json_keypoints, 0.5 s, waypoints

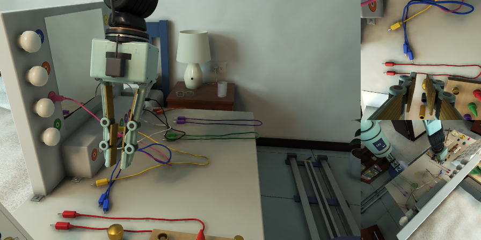R 820 343 147, 7 30 -95, -100 4 -6, 21. Camera 585 869 479, 17 -90 -41, -98 -17 -2
{"arm": {"points": [812.2, 306.4, 261.4, 840.7, 341.8, 148.4, 799.6, 343.6, 146.1]}}

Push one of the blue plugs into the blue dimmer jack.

{"arm": {"points": [859.6, 336.0, 213.8, 874.5, 367.8, 97.3, 834.0, 360.4, 97.3]}}
